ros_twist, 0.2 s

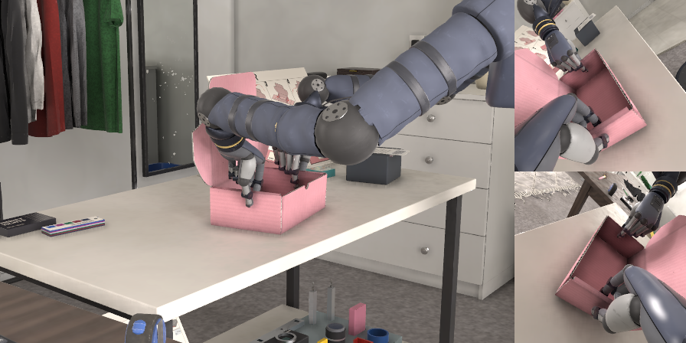R 538 -88 50, 1 -1 -100, 8 100 0, 0, tips 15 41 123, 17 59 123, 7 46 60, -10 43 56, -22 42 51. L 546 150 61, 1 -2 -100, 0 100 -2, 0, tips 16 -42 121, 16 -59 124, 7 -45 63, -10 -42 57, -22 -42 52. Base. Camera -44 1423 413, 40 -89 -21, -91 -41 0

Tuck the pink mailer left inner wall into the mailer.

right_twist: {linear: {x: 0.000, y: 0.000, z: 0.000}, angular: {x: 0.00, y: 0.00, z: 0.00}}
right_gripper: {position: 0.001}
right_thumb: {thumb_x: 0.000, thumb_y: 0.000, thumb_z: 0.000}
right_index: {index_x: 0.000, index_y: 0.000, index_z: 0.000}
right_middle: {middle_x: 0.000, middle_y: 0.000, middle_z: 0.000}
right_ring: {ring_x: 0.000, ring_y: 0.000, ring_z: 0.000}
right_little: {little_x: 0.000, little_y: 0.000, little_z: 0.000}
left_twist: {linear: {x: -0.002, y: 0.006, z: -0.043}, angular: {x: 0.00, y: 0.00, z: 0.00}}
left_gripper: {position: 0.000}
left_thumb: {thumb_x: 0.000, thumb_y: 0.000, thumb_z: 0.000}
left_index: {index_x: 0.000, index_y: 0.000, index_z: 0.000}
left_middle: {middle_x: 0.000, middle_y: 0.000, middle_z: 0.000}
left_ring: {ring_x: 0.000, ring_y: 0.000, ring_z: 0.000}
left_little: {little_x: 0.000, little_y: 0.000, little_z: 0.000}
cmd_vel: {linear: {x: 0.000, y: 0.000}, angular: {z: 0.00}}
